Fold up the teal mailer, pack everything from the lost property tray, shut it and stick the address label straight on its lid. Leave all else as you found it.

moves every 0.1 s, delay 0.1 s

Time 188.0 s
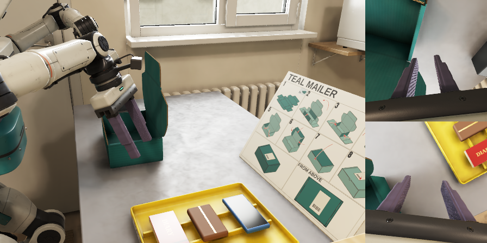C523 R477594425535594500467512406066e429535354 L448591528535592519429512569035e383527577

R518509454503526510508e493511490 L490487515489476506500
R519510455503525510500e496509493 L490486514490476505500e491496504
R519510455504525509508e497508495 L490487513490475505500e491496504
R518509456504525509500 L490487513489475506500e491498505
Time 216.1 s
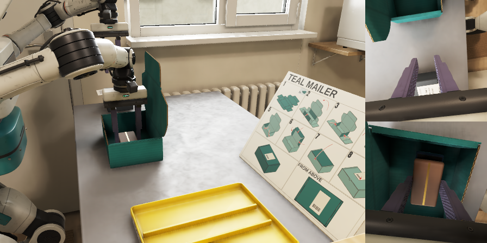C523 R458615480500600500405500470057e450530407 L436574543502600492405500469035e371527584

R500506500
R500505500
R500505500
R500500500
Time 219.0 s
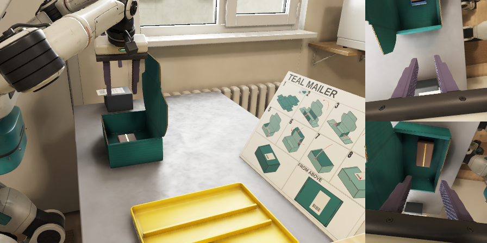C523 R458569470487589543405500470055e441527376 L440567535504599485405499469035e375524581

R523473489521500508494 L527487495494501498500
R532478491521500507500 L531493503494500498500
R537481492522500507494 L531495507495500498500
R540483492522500507500e504516499 L531496508495500498500
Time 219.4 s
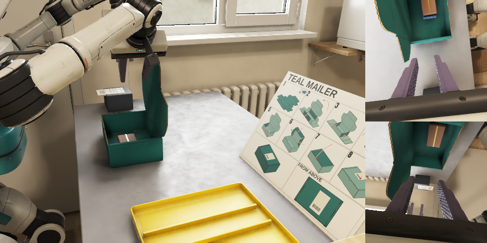C523 R470557465478568569405500470043e439537365 L452562533506597477405499469035e382523576

R541485494521501507497e507515505 L530498508496500498500
R533489502519501506500 L525507505497500499500
R523495510515500505500 L519514500498500499500
R512499509508500503500 L510511499
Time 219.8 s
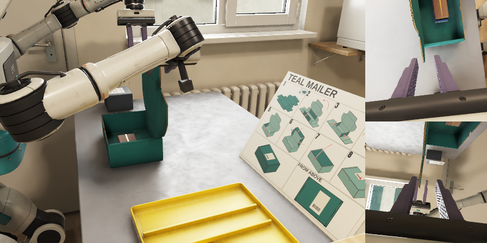C523 R485551464472542586405499470040e442544367 L464563536507595471405498470035e390525570

hold
R500499500
hold
hold
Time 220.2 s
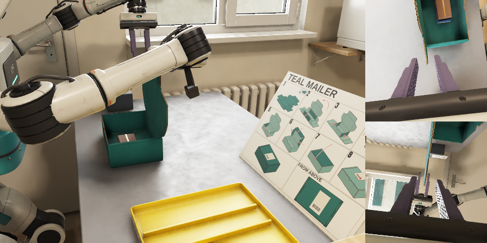C523 R487551465472538588405499470040e444546369 L465564535508595470405499470035e391527570

R494506515500500499500 L501514496
R490512529 L501527492500499499500
R490513531 L502530493e497510509
R492510525501500500490 L502525494500500500491e499507505
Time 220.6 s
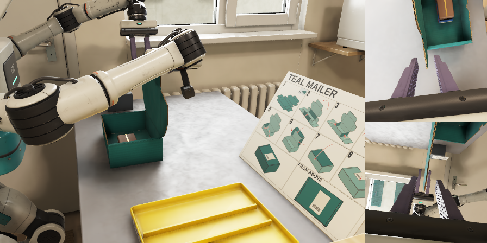C523 R485555474472538588405499470040e445547370 L466572533509595471405500469035e390529572

R494507517 L502517494
R497505510 L501510496
L500504498
hold
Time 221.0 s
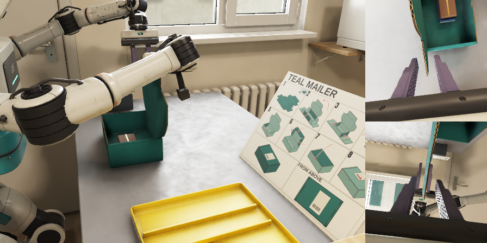C523 R483557480472537588405500470034e446548372 L466579531509595471405499469027e391532573

hold
R500500500500500500470 L500500500499500500474
hold
L500500501500500500500
